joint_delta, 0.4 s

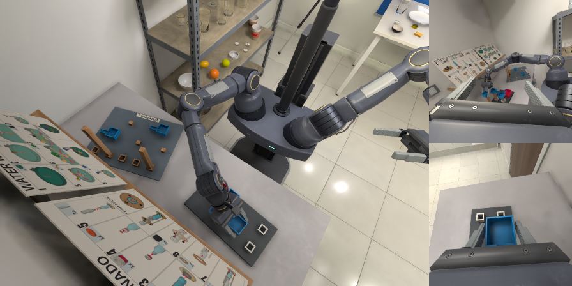R joints 7 75 60 61 132 -55 -44, 611 110 168, 8 65 -76, 99 -13 0, 64. L joints -19 -32 -60 102 42 102 58, 234 350 474, 44 -89 -7, -84 -39 -39, 110. Torso joints 510. Base. Camera 813 100 1021, -45 -26 -86, -56 83 4

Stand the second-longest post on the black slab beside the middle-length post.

R500491505500503490502504 L501499500501499500500500 B500500500
